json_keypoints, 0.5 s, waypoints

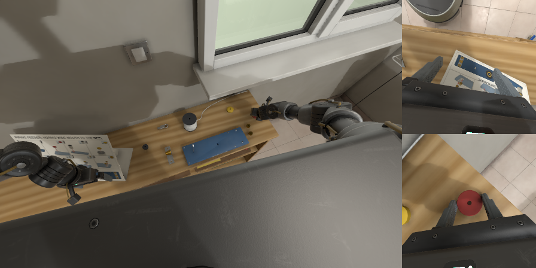R 566 -504 17, 48 -24 -85, -45 -89 0, 56. L 316 401 180, 0 0 -100, 0 100 0, 110. Base. Camera 111 -15 850, 43 -11 -90, -24 -97 0
{"right": {"points": [508.8, -475.4, 118.4, 582.9, -469.8, 16.9, 549.0, -537.4, 16.6]}, "left": {"points": [315.7, 400.6, 300.2, 315.7, 465.6, 180.2, 315.7, 335.6, 180.2]}, "base": [0.0, 0.0, 0.000]}

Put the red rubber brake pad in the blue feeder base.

{"right": {"points": [501.8, -455.6, 135.6, 573.5, -454.9, 34.1, 544.5, -512.8, 33.8]}, "left": {"points": [315.7, 400.9, 299.9, 315.7, 465.9, 179.9, 315.7, 335.9, 179.9]}}
